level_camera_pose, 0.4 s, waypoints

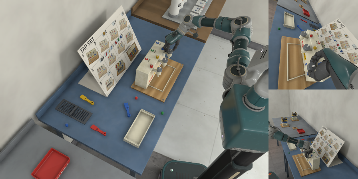R 308 1059 1112, 1 100 -1, -91 1 -40, 25, tips 15 24 124, 23 63 125, 7 65 126, -10 40 62, -21 40 56. Base. Camera 2042, 5 80 59, 100 -7 0
R577765528501600499409501460025t500500500i500500500m500500500r500500500l500500500 B500500500

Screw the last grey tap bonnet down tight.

R577765528500600500403500526010t502520495i499490496m499487495r500501495l500500497
